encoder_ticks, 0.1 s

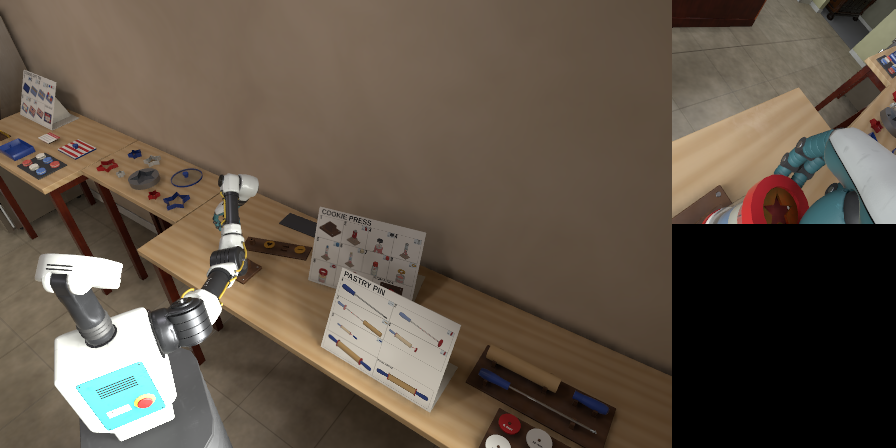R joints 63 28 52 49 -101 -59, 602 -403 231, 0 0 -100, 62 79 0, 51, tips 15 14 124, 24 80 125, 6 80 125, -10 40 62, -21 39 56. Torso joints 441. Base. Camera -851 -254 1380, 71 -29 -64, -42 -91 -6
2766,2368,2642,2605,899,1378,51,15,14,124,24,80,125,6,80,125,-10,40,62,-21,39,56,441,0,0,2048

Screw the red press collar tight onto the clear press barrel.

2689,2378,2755,2599,949,1516,36,19,57,111,22,57,121,5,58,119,-10,40,60,-21,39,54,441,0,0,2048
